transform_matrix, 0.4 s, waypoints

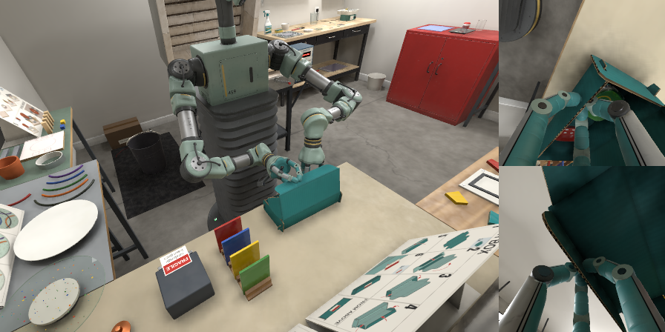R 539 -30 1010, 99 0 16, 8 87 -49, 0, tips 0 -6 145, 9 5 145, -5 2 145. L 486 78 906, 23 -15 -96, 49 87 -2, 0, tips 0 5 146, 9 -5 146, -5 -4 145. Base. Camera 994 -408 1549, -71 33 -63, 47 88 -7
right matrix: 0.138 0.079 0.987 0.539 -0.496 0.868 0.000 -0.030 -0.857 -0.490 0.159 1.010; gripper: 0.000; thumb: 0.000 -0.006 0.145; index: 0.009 0.005 0.145; middle: -0.005 0.002 0.145
left matrix: -0.841 0.491 0.226 0.486 0.467 0.871 -0.155 0.078 -0.273 -0.025 -0.962 0.906; gripper: 0.000; thumb: 0.000 0.005 0.146; index: 0.009 -0.005 0.146; middle: -0.005 -0.004 0.145
base: 0.000 0.000 0.000

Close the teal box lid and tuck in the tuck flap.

right matrix: 0.148 0.085 0.985 0.537 -0.507 0.862 0.001 -0.030 -0.849 -0.499 0.170 1.004; gripper: 0.032; thumb: 0.000 0.019 0.127; index: -0.021 -0.012 0.119; middle: 0.025 -0.014 0.117
left matrix: -0.842 0.490 0.226 0.486 0.466 0.871 -0.154 0.078 -0.273 -0.025 -0.962 0.904; gripper: 0.023; thumb: 0.000 -0.012 0.134; index: -0.015 0.009 0.128; middle: 0.016 0.009 0.127
